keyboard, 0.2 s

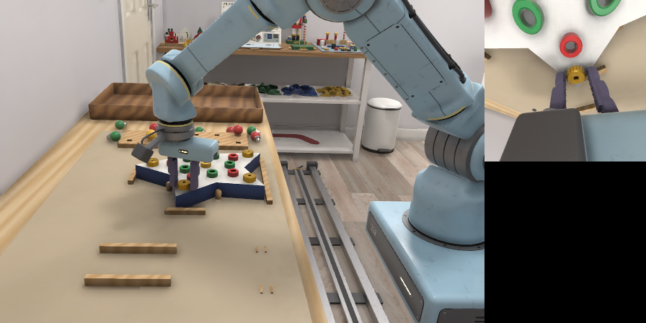R -113 359 765, 0 100 0, 96 0 -29, 31. Base. Camera 1181, 1 38 92, 100 -3 0

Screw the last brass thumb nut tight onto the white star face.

> s6 q24
